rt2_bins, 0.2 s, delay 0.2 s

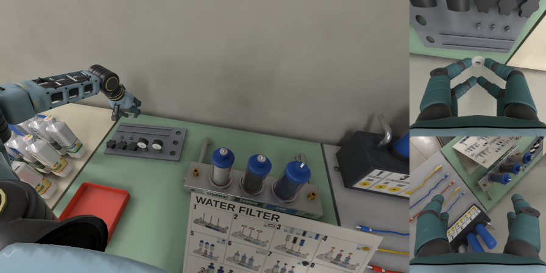R 374 -435 1254, 12 47 -88, 34 81 48, 112, tips 19 -66 131, 19 66 131, -19 66 131, -19 -66 131. L 523 551 978, 35 14 -93, -38 92 0, 18, tips 18 17 131, 19 -17 131, -19 -8 127, -19 6 128. Base. Head 25 50. Camera 123 33 1507, 58 27 -76, 42 -91 0

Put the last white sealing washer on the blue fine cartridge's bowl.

0 128 128 128 128 128 128 0 128 128 128 128 128 128 128 128 128 128 128 128 128 99 151 128 128 125 250 128 128 128 128 128 128 128 128 128 128 128 128 128 128 128 128 128
